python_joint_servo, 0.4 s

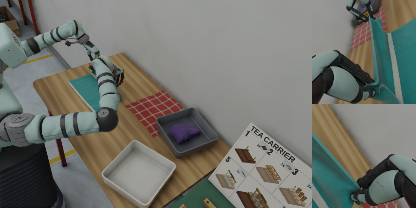R joints 107 63 -66 105 92 -86 81, 628 -112 933, 9 1 -100, 97 24 9, 0, tips 14 29 106, 20 41 105, 3 41 106. L joints 85 50 -30 92 112 -96 21, 619 102 933, 5 -7 -100, -49 86 -9, 2, tips 11 -31 105, 18 -44 106, 3 -47 105. Torso joints 100. Base. Camera 50 -988 1784, 51 52 -68, 77 -63 10
right.servo_j([1.864, 1.104, -1.154, 1.832, 1.607, -1.499, 1.415])
right.gripper.move(0.000)
right.move_thumb(0.014, 0.029, 0.106)
right.move_index(0.020, 0.041, 0.105)
right.move_middle(0.003, 0.041, 0.106)
left.servo_j([1.477, 0.877, -0.520, 1.609, 1.962, -1.676, 0.375])
left.gripper.move(0.002)
left.move_thumb(0.011, -0.031, 0.105)
left.move_index(0.018, -0.044, 0.106)
left.move_middle(0.003, -0.047, 0.105)
torso.move(0.100)
base.move(0.000, 0.000, 0.000)

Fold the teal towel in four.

right.servo_j([1.878, 1.144, -1.175, 1.909, 1.875, -1.590, 1.339])
right.move_thumb(0.014, 0.047, 0.100)
right.move_index(0.016, 0.032, 0.102)
right.move_middle(0.004, 0.035, 0.103)
left.servo_j([1.441, 0.948, -0.567, 1.779, 2.135, -1.738, 0.447])
left.gripper.move(0.000)
left.move_thumb(0.014, -0.045, 0.099)
left.move_index(0.017, -0.034, 0.102)
left.move_middle(0.003, -0.042, 0.103)
